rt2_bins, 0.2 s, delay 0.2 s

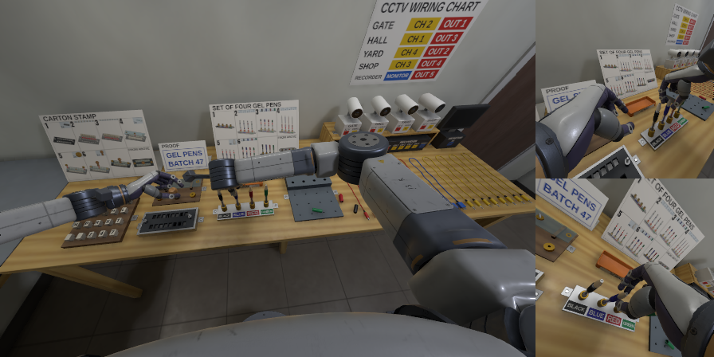R 541 62 138, 0 -1 -100, 99 -12 0, 17, tips 15 30 124, 24 63 125, 6 63 125, -10 40 65, -21 39 58. L 533 248 175, 3 -73 -68, -92 24 -30, 10, tips 15 -29 124, 15 -64 125, 7 -44 74, -10 -40 66, -21 -39 60. Base. Head -7 49. Camera 127 -10 656, 66 -8 -75, -12 -99 0

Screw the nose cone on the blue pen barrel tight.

0 129 128 128 126 128 199 208 128 128 128 128 128 128 128 128 128 128 128 128 128 128 128 128 128 128 128 128 128 228 128 128 128 128 128 128 128 128 128 128 128 128 128 128 128 128 128 128 128 128
